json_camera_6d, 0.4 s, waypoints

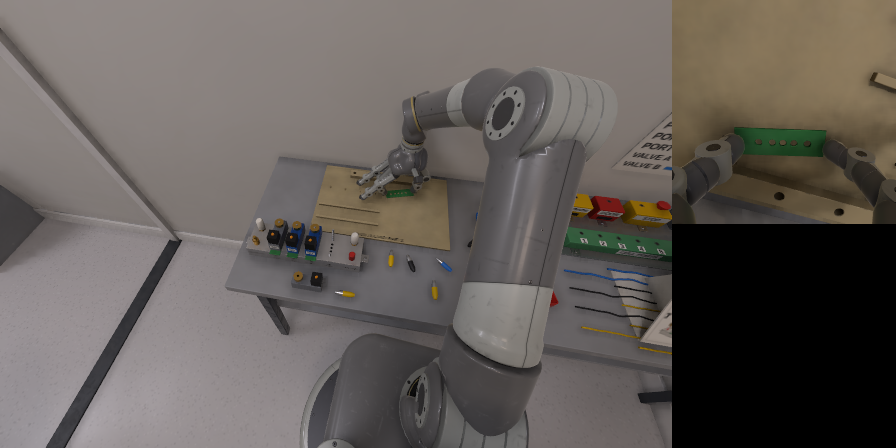R 206 -114 925, 0 57 82, -100 8 -6, 74, tips 0 -50 176, 30 124 157, 0 48 178, -30 125 157. Camera 731, 0 -56 -83
{"arm": {"position": [0.206, -0.114, 0.925], "rotation": [0.098, 0.821, -0.563, -0.995, 0.081, -0.055], "gripper": 0.074, "thumb": [0.000, -0.050, 0.176], "index": [0.030, 0.124, 0.157], "middle": [0.000, 0.048, 0.178], "ring": [-0.030, 0.125, 0.157]}}

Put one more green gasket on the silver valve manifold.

{"arm": {"position": [0.206, -0.114, 0.925], "rotation": [0.105, 0.823, -0.559, -0.994, 0.086, -0.060], "gripper": 0.061, "thumb": [0.000, -0.043, 0.176], "index": [0.030, 0.123, 0.158], "middle": [0.000, 0.039, 0.178], "ring": [-0.030, 0.125, 0.157]}}
